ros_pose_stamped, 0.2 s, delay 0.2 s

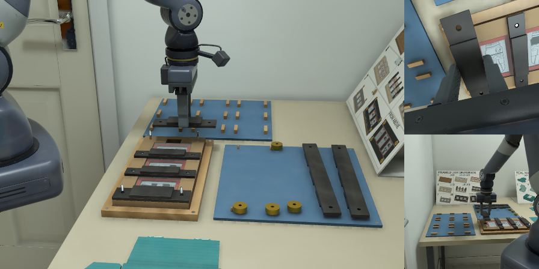R 439 -56 75, 0 0 -100, -58 -81 0, 34. Base. Camera -37 -962 480, 45 80 -40, 86 -50 -2
pose: {position: {x: 0.4390, y: -0.0561, z: 0.0753}, orientation: {x: 0.952, y: -0.305, z: 0.000, w: 0.002}}
gripper: {position: 0.0345}
base: {forward: 0.0000, left: 0.0000, turn_left: 0.000}

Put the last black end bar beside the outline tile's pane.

pose: {position: {x: 0.4214, y: -0.0356, z: 0.0661}, orientation: {x: 0.951, y: -0.309, z: -0.004, w: 0.001}}
gripper: {position: 0.0305}
base: {forward: -0.0001, left: 0.0000, turn_left: 0.000}
